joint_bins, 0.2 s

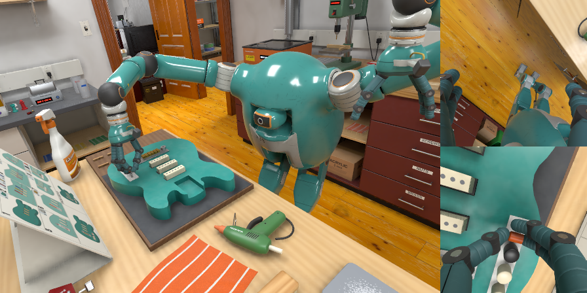R joints 123 75 -95 88 -68 74 -152, 583 -263 958, 11 15 -98, 99 11 12, 7, tips 0 -14 145, 12 5 145, -12 16 147. L joints 85 124 -24 119 -47 110 -23, 287 380 1134, 0 1 -100, 50 -87 0, 126, tips 0 75 145, 12 -74 147, -12 -74 147. Torso joints 407. Base. Camera 959 438 1397, -67 -57 -48, -60 79 -11

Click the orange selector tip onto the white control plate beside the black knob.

129 126 129 130 126 128 135 0 128 128 128 128 127 128 128 128 128 128 128 128 128 128 128 128 255 128 128 128 128 128 128 128 128 128 128 128 128 128
